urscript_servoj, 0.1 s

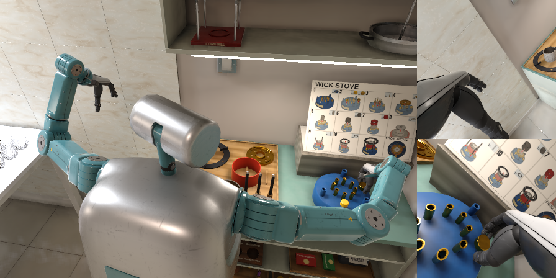R joints 57 66 -36 56 85 -60 -28, 551 -593 81, -1 0 -100, 99 11 -1, 39, tips 15 20 125, 24 74 126, 7 74 126. L joints 68 66 -2 107 73 -116 18, 432 449 357, 0 0 -100, -100 0 0, 96, tips 15 12 123, 21 -106 124, 4 -106 125. Torso joints 270. Base. Camera -368 -271 940, 74 26 -62, 32 -95 -2
servoj([0.9976, 1.1533, -0.6350, 0.9859, 1.4888, -1.0468, -0.4857]) # right
rq_move(152) # right
set_thumb([0.015, 0.020, 0.125]) # right
set_index([0.024, 0.074, 0.126]) # right
set_middle([0.007, 0.074, 0.126]) # right
servoj([1.1870, 1.1605, -0.0413, 1.8616, 1.2825, -2.0164, 0.3146]) # left
rq_move(0) # left
set_thumb([0.015, 0.012, 0.123]) # left
set_index([0.021, -0.106, 0.124]) # left
set_middle([0.004, -0.106, 0.125]) # left
set_torso([0.270])
set_base([0.000, 0.000, 0.0000])

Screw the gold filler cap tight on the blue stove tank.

servoj([1.0747, 1.0890, -0.6133, 0.8260, 1.5602, -1.1588, -0.8083]) # right
rq_move(151) # right
servoj([1.1866, 1.1615, -0.0399, 1.8629, 1.2836, -2.0171, 0.3153]) # left
set_base([0.000, 0.000, 0.0001])
